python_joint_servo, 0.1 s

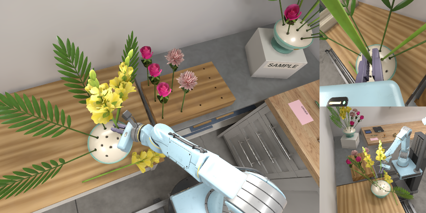R joints -53 15 -25 120 -36 -36 -130, 511 347 1077, 60 70 -37, 75 -66 -3, 7. Torso joints 451. Base. Camera 269 315 1793, 34 -20 -92, -36 -93 7
arm.servo_j([-0.930, 0.269, -0.433, 2.092, -0.623, -0.622, -2.269])
arm.gripper.move(0.007)
torso.move(0.451)
base.move(0.000, 0.000, 0.000)

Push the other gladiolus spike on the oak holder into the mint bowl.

arm.servo_j([-0.968, 0.335, -0.393, 1.978, -0.640, -0.544, -2.254])
